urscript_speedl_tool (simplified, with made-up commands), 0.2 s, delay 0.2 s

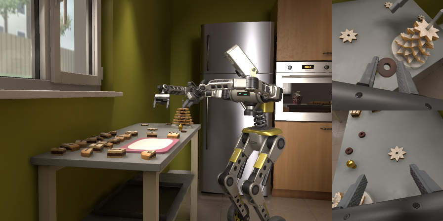R -37 102 2333, -10 64 -76, -99 0 14, 84. L 139 83 2178, -49 64 59, 77 0 64, 35. Base. Camera 1072, 0 5 100, 100 -1 0

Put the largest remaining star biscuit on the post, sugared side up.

right: speedl(in_tool([0.029, 0.028, 0.233, -0.20, 0.01, 0.13]), a=5)
right: rq_move(61)
left: speedl(in_tool([0.187, 0.113, 0.034, -0.35, -0.01, 0.29]), a=5)
left: rq_move(180)
set_base([0.000, 0.000, 0.00])
